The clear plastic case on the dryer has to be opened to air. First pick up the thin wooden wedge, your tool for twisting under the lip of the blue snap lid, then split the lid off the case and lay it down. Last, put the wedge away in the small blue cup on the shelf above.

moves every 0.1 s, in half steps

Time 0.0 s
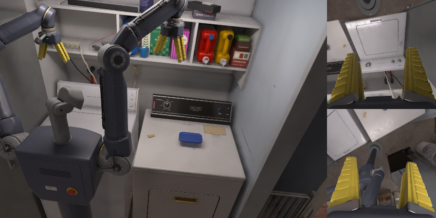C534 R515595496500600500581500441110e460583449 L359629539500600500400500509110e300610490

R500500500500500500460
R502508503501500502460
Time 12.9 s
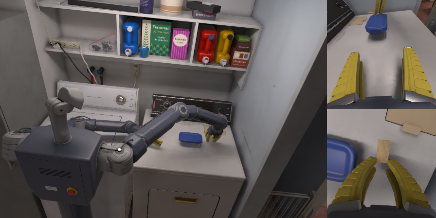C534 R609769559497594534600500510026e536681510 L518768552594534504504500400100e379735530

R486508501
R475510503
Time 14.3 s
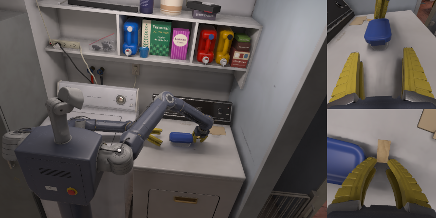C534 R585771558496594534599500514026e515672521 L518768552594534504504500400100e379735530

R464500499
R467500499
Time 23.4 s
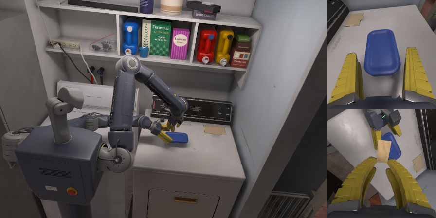C534 R534720526500592540560469573026e466614503 L535763554588547502502500400109e402723525

R492468530517470483500
R491468529517472483500
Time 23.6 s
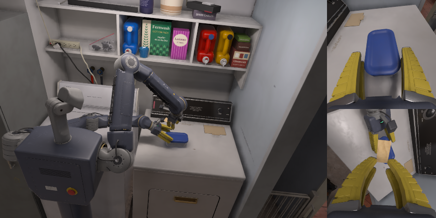C534 R533716530501589545550460577026e465611500 L535763554588547502503500400094e402723525

R491466529518472484500e500472470 L502500499
R490466530518472484500e507472468
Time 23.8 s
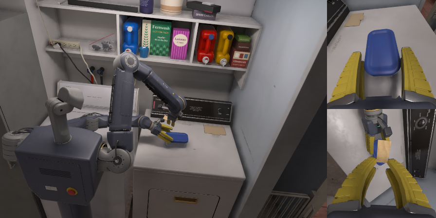C534 R532713533501586551539452579026e464609497 L535763554588547502503500400093e402723525

R491466531518472484500 L502498499500500500491
R489466533520472483500 L500494500
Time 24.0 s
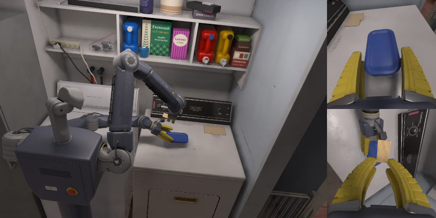C534 R531709536501582557527445579026e465606494 L536763554588547502503500400093e402723525

R489466533521472485500 L500486500500500500490
R489464533521472485500 L500480500
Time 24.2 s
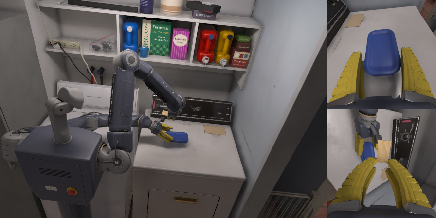C534 R530705540499578563516438577026e465604492 L536761554588547502503500400093e402722525

R489464535521474485500 L500472500
R489466535521476485500 L498470501
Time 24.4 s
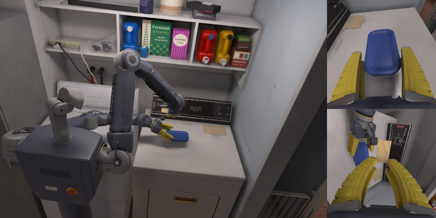C534 R529701543497573569505432573026e466602490 L535758554588547502503500400093e402720526

R491472529518480487500 L498472501
R492480520513484491500 L500480500
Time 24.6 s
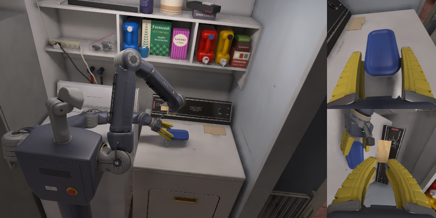C534 R528699546496569573497427569026e468601488 L535755554588547502503500400093e401718527

R495488511e498500501
R498494504503498498500
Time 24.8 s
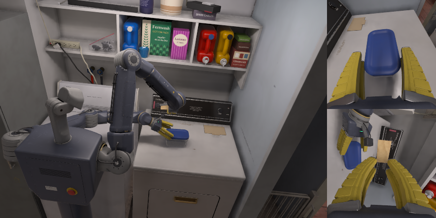C534 R527698547495568574494426567026e468601488 L535754554588547502503500400093e401717527

L501500502
hold
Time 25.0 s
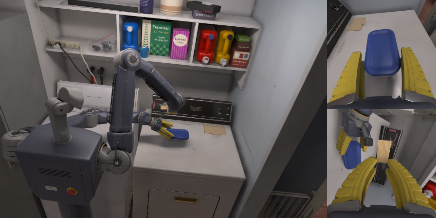C534 R527698547495567574494426567026e467601488 L536754555588547502503500400093e401717527

hold
R499494508503494498500 L487500499
